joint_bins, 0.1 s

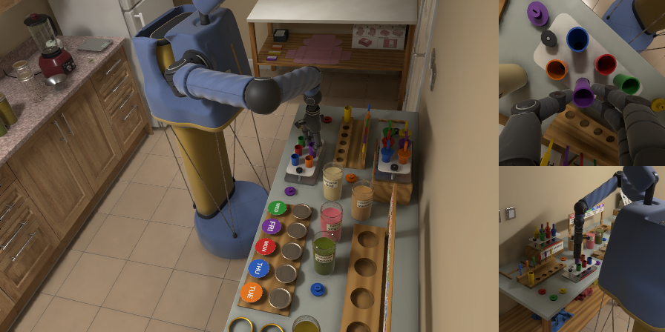R joints 109 23 -114 126 -67 5 53, 569 -31 134, -1 1 -100, -74 68 1, 27, tips 0 -25 176, 15 25 177, -15 24 178. Torso joints 697. Base. Camera 1188 -1380 1397, -44 59 -68, 86 50 -11

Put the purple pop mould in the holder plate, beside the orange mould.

126 128 127 127 128 126 127 21 128 128 128 128 128 128 128 128 128 128 128 128 128
